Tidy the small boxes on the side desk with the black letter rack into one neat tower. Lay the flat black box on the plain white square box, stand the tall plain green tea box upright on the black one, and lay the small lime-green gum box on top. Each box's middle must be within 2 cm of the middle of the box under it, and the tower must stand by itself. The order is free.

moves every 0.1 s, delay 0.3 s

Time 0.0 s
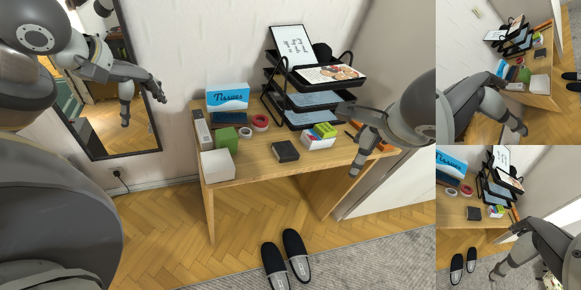C545 R569567312500600500555500583081t513490603i518589604m503590605r489590602l476588586e614521238 L464556333500600500445500417081t513510603i518411604m503410605r489410602l476412586e393562294

hold
L505500502
L514499505
L526497509
L536496513
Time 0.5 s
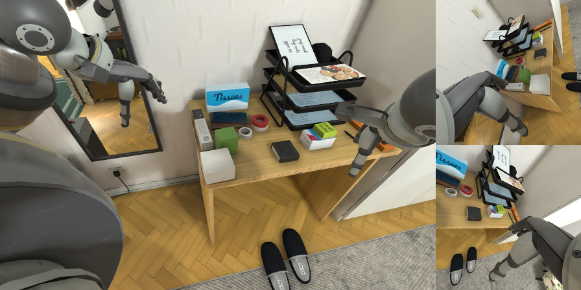C545 R569567312500600500555500583081t513490603i518589604m503590605r489590602l476588586e614521238 L464556333500600500445500417081t513510603i518411604m503410605r489410602l476412586e393562294

L540496513
L537496513
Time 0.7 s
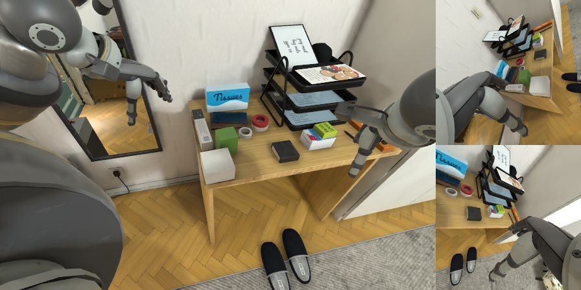C545 R569567312500600500555500583081t513490603i518589604m503590605r489590602l476588586e614521238 L468555335500600500445500417081t513510603i518411604m503410605r489410602l476412586e393558296

L533496512e515408512
L538496514e531414514
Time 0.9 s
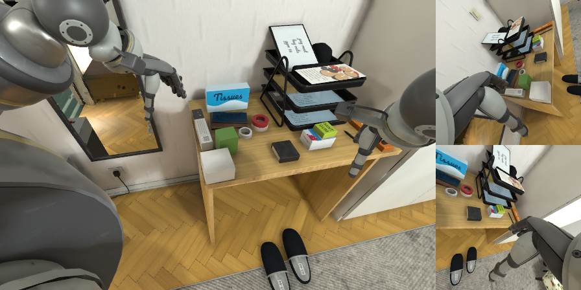C545 R568567312500600500555500583081t513490603i518589604m503590605r489590602l476588586e614521238 L477554338500600500445499417081t513510603i518411604m503410605r489410602l476412586e392546301

L547496516e547427520
L551496517e553448523
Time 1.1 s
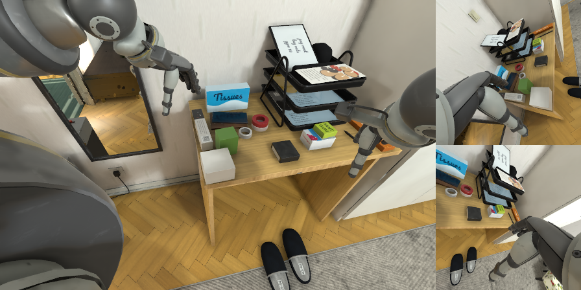C545 R568567312500600500555500583081t513490603i518589604m503590605r489590602l476588586e614521238 L484553341499600500445499416081t513510603i518411604m503410605r489410602l476412586e393525306

L549496516
L541496513
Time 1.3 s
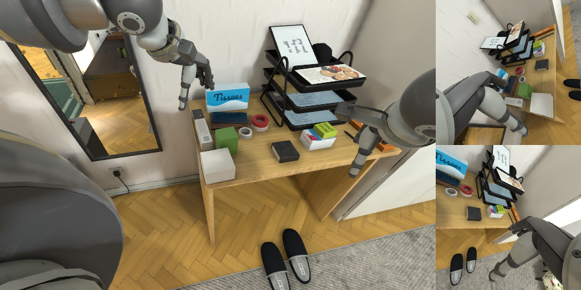C545 R569567312500600500555500583081t513490603i518589604m503590605r489590602l476588586e614521238 L493553344499600500445499416081t513510603i518411604m503410605r489410602l476412586e399506309

L531496510
L518498506
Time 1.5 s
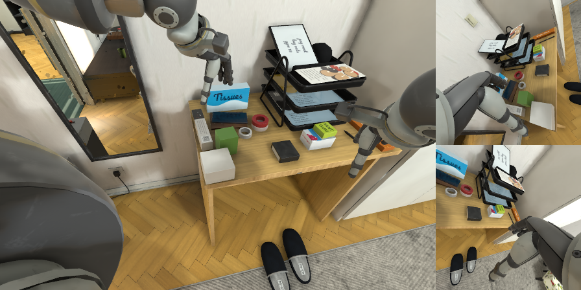C545 R568567312500600500555500583081t513490603i518589604m503590605r489590602l476588586e614521238 L504552347499600500445499416081t513510603i518411604m503410605r489410602l476412586e411493313

L507499502
hold
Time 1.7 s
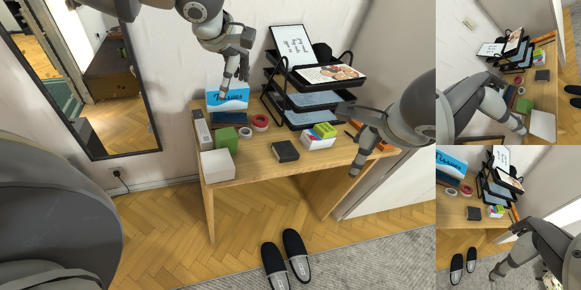C545 R568567312500600500555500583081t513490603i518589604m503590605r489590602l476588586e614521238 L512551350500600500445499417081t513510603i518411604m503410605r489410602l476412586e421487317

L500500500
hold
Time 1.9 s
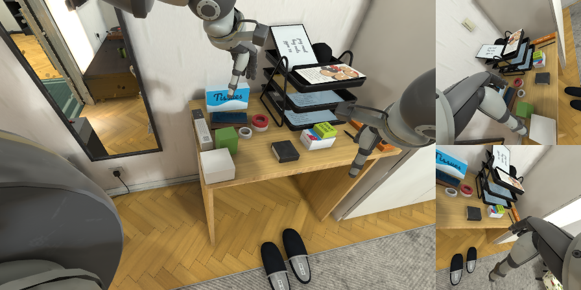C545 R568567312500600500555500583081t513490603i518589604m503590605r489590602l476588586e614521238 L515551351500600500445499417081t513510603i518411604m503410605r489410602l476412586e426485318

R500504501 L500504501
R501512501499500501500e504517505 L501512501499500501500e503505503
R501520501e509531510 L501520502e504513507
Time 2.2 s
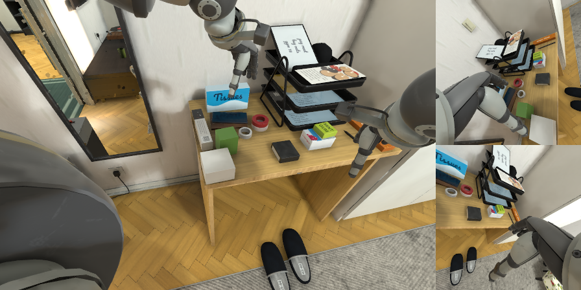C545 R569567312500600500555500583081t513490603i518589604m503590605r489590602l476588586e614521238 L515550351500600500445500417081t513510603i518411604m503410605r489410602l476412586e427485318

R502527502499500501500e511538514 L502527503499500501500e502520510
R501528502499500500500e511538514 L501529503499500500500e501522510
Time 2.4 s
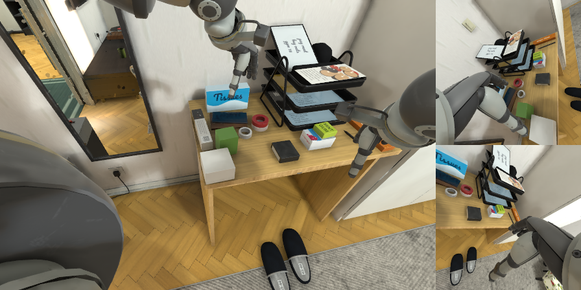C545 R569568312500600500555500583081t513490603i518589604m503590605r489590602l476588586e614521238 L515551351500600500445500417081t513510603i518411604m503410605r489410602l476412586e427486318

R500525500e510535514 L500524500e500521510
R500521499500500500500e510530514 L500520499500500500500e499522509
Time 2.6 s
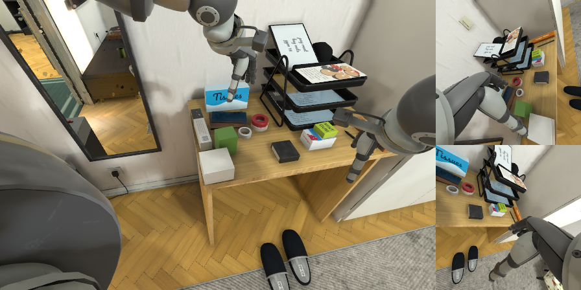C545 R567569310499600499555502583081t513490603i518589604m503590605r489590602l476588586e614525237 L514553349499600499445498417081t513510603i518411604m503410605r489410602l476412586e427485318

R500521500e510531515 L500521500e498524509
R500520500e509532516 L500521500e497526509
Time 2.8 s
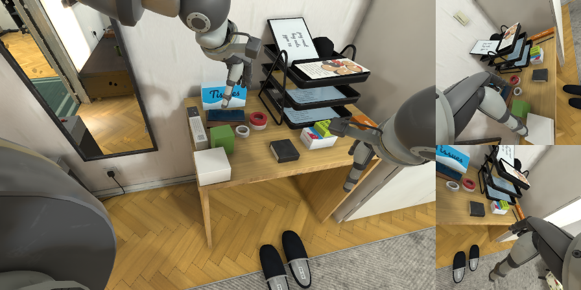C545 R564570305498600498555503583081t513490603i518589604m503590605r489590602l476588586e614528235 L511554345499600498445497417081t513510603i518411604m503410605r489410602l476412586e424484315

R499518500e508531516 L500519499e496526509
R499516499e508528516 L499516499e496525507
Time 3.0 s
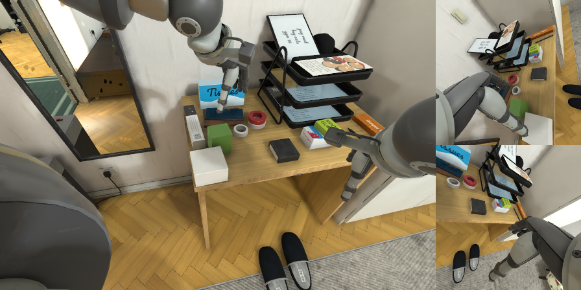C545 R562570301498600498555503583081t513490603i518589604m503590605r489590602l476588586e613530235 L509554341499600498445498417081t513510603i518411604m503410605r489410602l476412586e421484313

R499517499e507528516 L499517499e496525506
R500517500501500499500e507528516 L499517499e496525506
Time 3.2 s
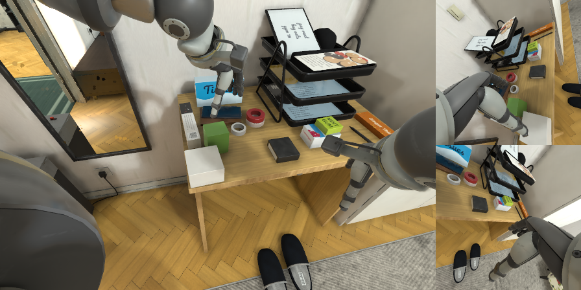C545 R559570297498600498555503583081t513490603i518589604m503590605r489590602l476588586e613531233 L506553336499600497445497417081t513510603i518411604m503410605r489410602l476412586e417484311

R500514499e506526516 L499514498501500499500e495524504
R499508499501500499500e505522517 L499508498e494522502
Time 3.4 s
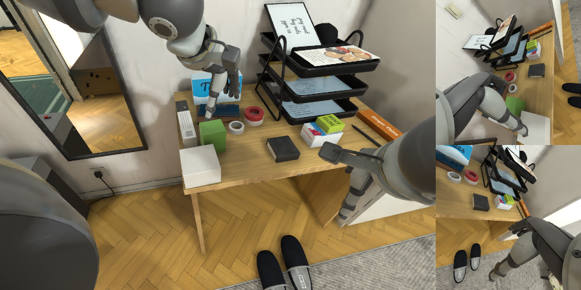C545 R556568293498600498555503583081t513490603i518589604m503590605r489590602l476588586e612533233 L503552332499600498445497417081t513510603i518411604m503410605r489410602l476412586e414485309

R499501499501500499500e502512512 L499501498502500499500e496511499
Re500503504 L499498499
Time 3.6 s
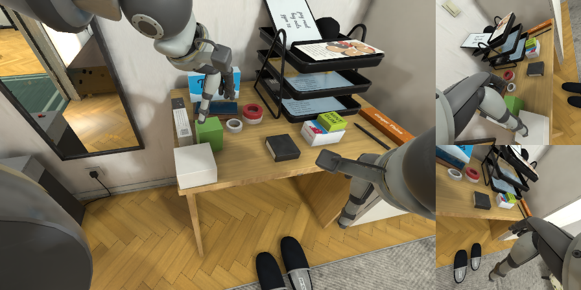C545 R553567289499600498555502583081t513490603i518589604m503590605r489590602l476588586e611533233 L500550328499600498445497417081t513510603i518411604m503410605r489410602l476412586e411485306

R499498499
L500501500
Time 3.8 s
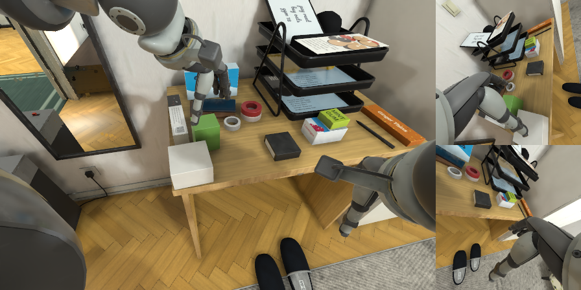C545 R551563285500600499555501583081t513490603i518589604m503590605r489590602l476588586e610533233 L498547325500600499445499417081t513510603i518411604m503410605r489410602l476412586e407485303

hold
L501502501
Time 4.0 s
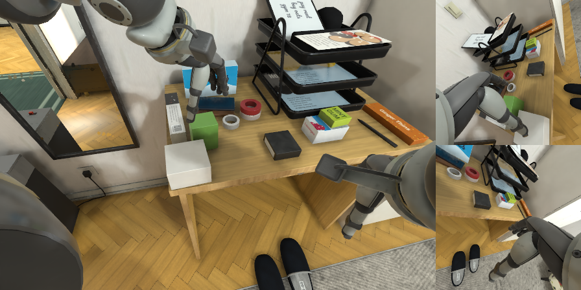C545 R550561284500600500555500583081t513490603i518589604m503590605r489590602l476588586e609533233 L497545323501600500445501417081t513510603i518411604m503410605r489410602l476412586e406484302

L507504503499502500500
L515510507499505500500
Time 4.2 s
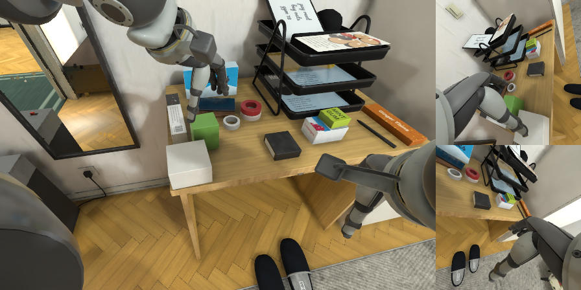C545 R551562285500600500555500583081t513490603i518589604m503590605r489590602l476588586e609533234 L497545324500600500445501417081t513510603i518411604m503410605r489410602l476412586e406484302

L525516513498508500500
L532519517497512499500
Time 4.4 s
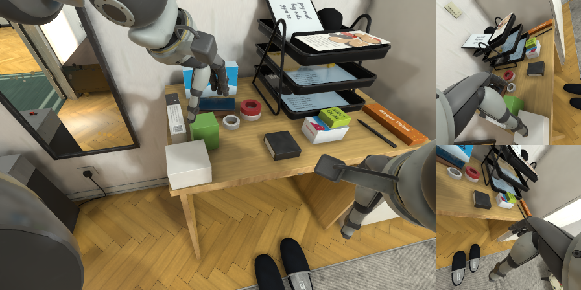C545 R550562285500600500555500583081t513490603i518589604m503590605r489590602l476588586e609533234 L497545324500600500445500417081t513510603i518411604m503410605r489410602l476412586e406484302

L535520518497515498500
L536521519497516498500
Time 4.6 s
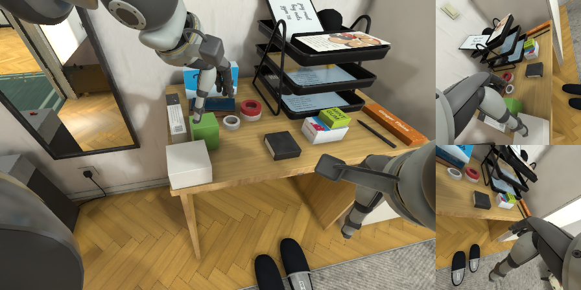C545 R551562285500600500555500583081t513490603i518589604m503590605r489590602l476588586e609533234 L501547325500600499442499419081t513510603i518411604m503410605r489410602l476412586e410483304

L536522519497517498500
L535522518496518498500
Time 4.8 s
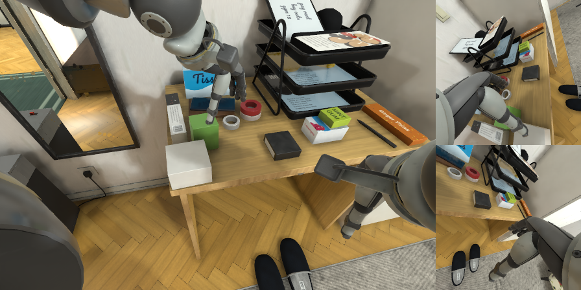C545 R550562285500600500555500583081t513490603i518589604m503590605r489590602l476588586e609533234 L508551329500600497435498424081t513510603i518411604m503410605r489410602l476412586e417482308

L533521518496518498500
L533522518497517498500
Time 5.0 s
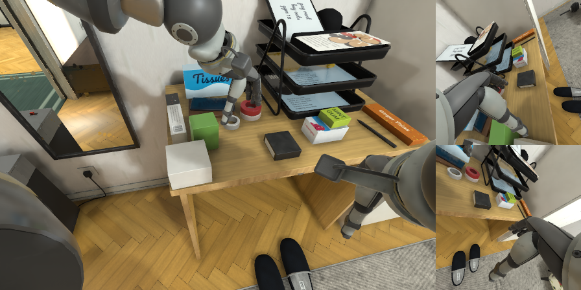C545 R551562285500600500555500583081t513490603i518589604m503590605r489590602l476588586e609533234 L516556333501600494426497433081t513510603i518411604m503410605r489410602l476412586e424482313

L534525518497517498500
L535528518496518498500
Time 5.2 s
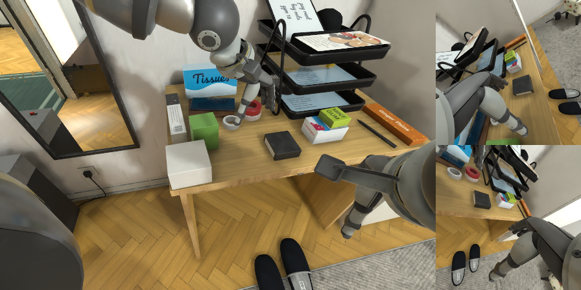C545 R551562285500600500555500583081t513490603i518589604m503590605r489590602l476588586e609533234 L523561336501600491418496443081t513510603i518411604m503410605r489410602l476412586e432485317

L532530517497516498500
L527530514498513498500
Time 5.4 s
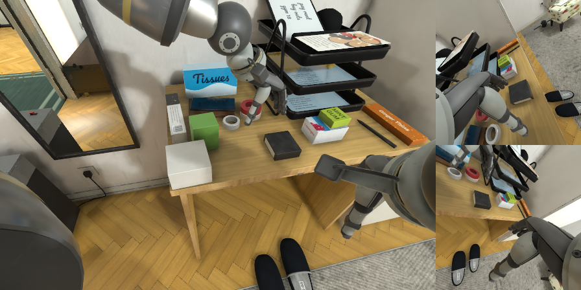C545 R551562285500600500555500583081t513490603i518589604m503590605r489590602l476588586e609533234 L531565340501599488411495455081t513510603i518411604m503410605r489410602l476412586e439490322

L519527510499509499500
L510524506499505499500
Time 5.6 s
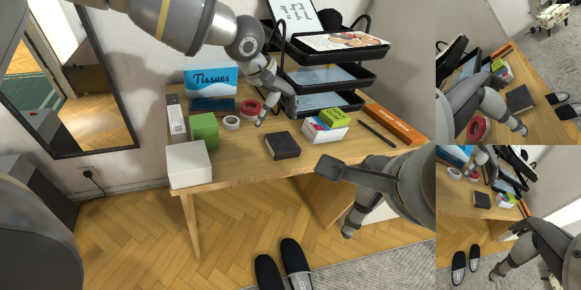C545 R551562285500600500555500583081t513490603i518589604m503590605r489590602l476588586e609533234 L539571344500599485406495467081t513510603i518411604m503410605r489410602l476412586e445499327

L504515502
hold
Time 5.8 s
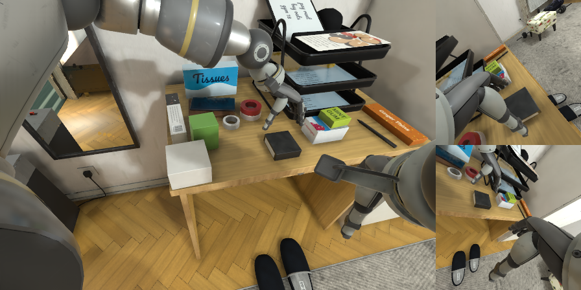C545 R550562285500600500555500583081t513490603i518589604m503590605r489590602l476588586e609533234 L545578347500599483403496477081t513510603i518411604m503410605r489410602l476412586e452508329

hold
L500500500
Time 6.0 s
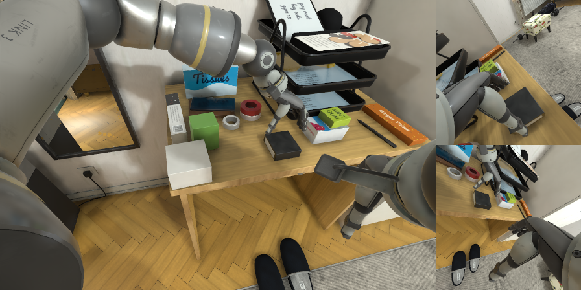C545 R550562285500600500555500583081t513490603i518589604m503590605r489590602l476588586e609533234 L547583349500598482402496481081t513510603i518411604m503410605r489410602l476412586e455513331

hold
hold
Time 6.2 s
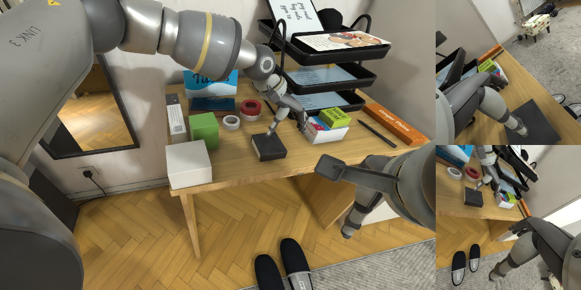C545 R551562285500600500555500583081t513490603i518589604m503590605r489590602l476588586e609533234 L548584349500598482402497481081t513510603i518411604m503410605r489410602l476412586e455514331

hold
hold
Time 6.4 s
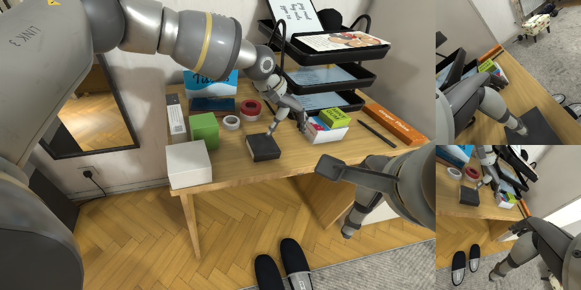C545 R551562285500600500555500583081t513490603i518589604m503590605r489590602l476588586e609533234 L548584349500598482402497481081t513510603i518411604m503410605r489410602l476412586e455514331

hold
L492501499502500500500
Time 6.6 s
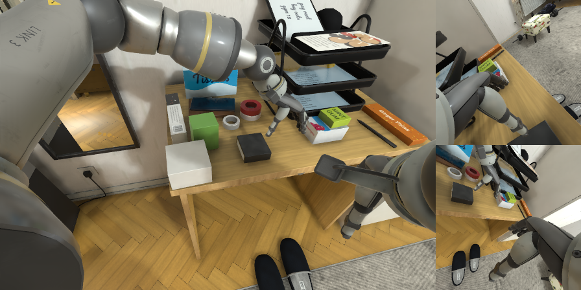C545 R551562285500600500555500583081t513490603i518589604m503590605r489590602l476588586e609533234 L548584349500598482402497481081t513510603i518411604m503410605r489410602l476412586e455514331

L482501498504501501500
L472500497505501501500
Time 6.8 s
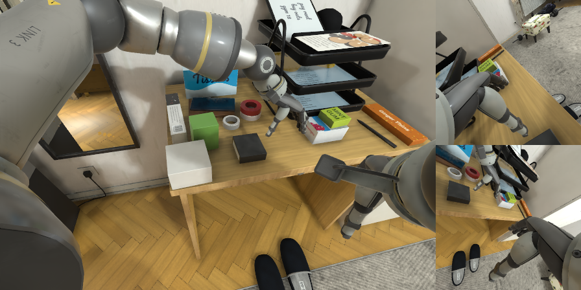C545 R551562285500600500555500583081t513490603i518589604m503590605r489590602l476588586e609533234 L548584349500598482402497481081t513510603i518411604m503410605r489410602l476412586e455514331

L467500495507500501500
L465500494508500501500
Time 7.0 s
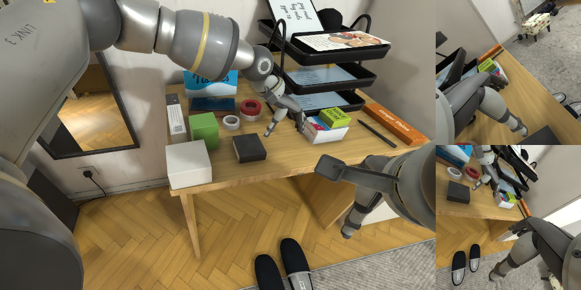C545 R550562285500600500555500583081t513490603i518589604m503590605r489590602l476588586e609533234 L545585348500599484402497481081t513510603i518411604m503410605r489410602l476412586e454513331

L467499494508500501500
L472499496506500501500
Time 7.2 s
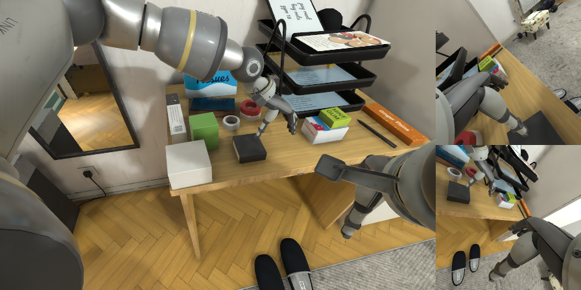C545 R551562285500600500555500583081t513490603i518589604m503590605r489590602l476588586e609533234 L539585348499599488402497482081t513510603i518411604m503410605r489410602l476412586e449511330

L479499497503500501500
L489500498501500501500
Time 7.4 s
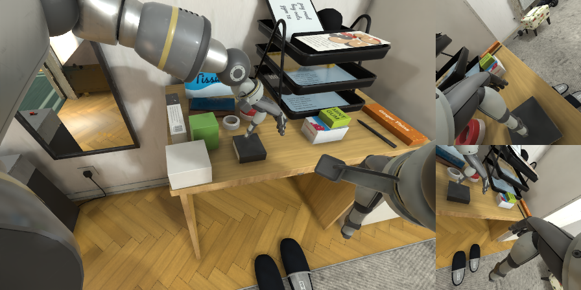C545 R551562285500600500555500583081t513490603i518589604m503590605r489590602l476588586e609533234 L531585347499600495402498482081t513510603i518411604m503410605r489410602l476412586e442508329

hold
hold
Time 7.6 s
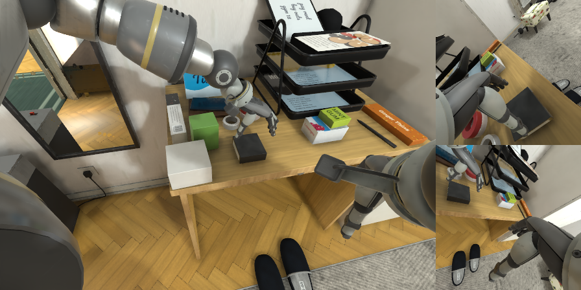C545 R551562285500600500555500583081t513490603i518589604m503590605r489590602l476588586e609533234 L525584346498600499402498481081t513510603i518411604m503410605r489410602l476412586e437505327

L498507500
L497514499
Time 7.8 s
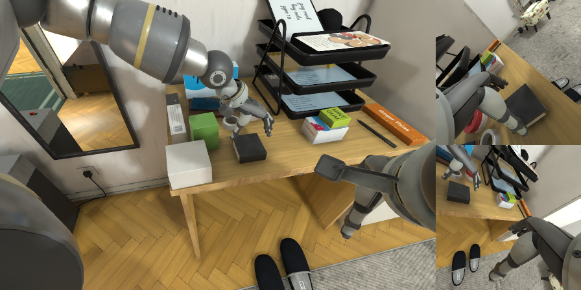C545 R551562285500600500555500583081t513490603i518589604m503590605r489590602l476588586e609533234 L524584346498600500402498481081t513510603i518411604m503410605r489410602l476412586e434504326

L498519499
L499520500
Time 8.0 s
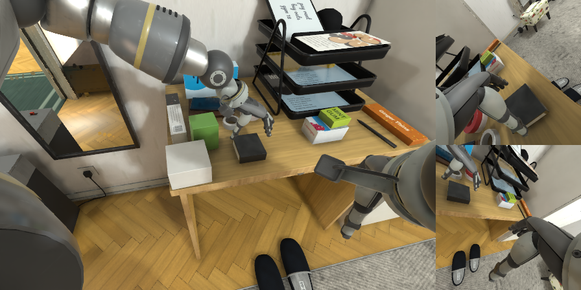C545 R550562285500600500555500583081t513490603i518589604m503590605r489590602l476588586e609533234 L523585346498600500402497481081t513510603i518411604m503410605r489410602l476412586e434504326

L500517500
L500512500
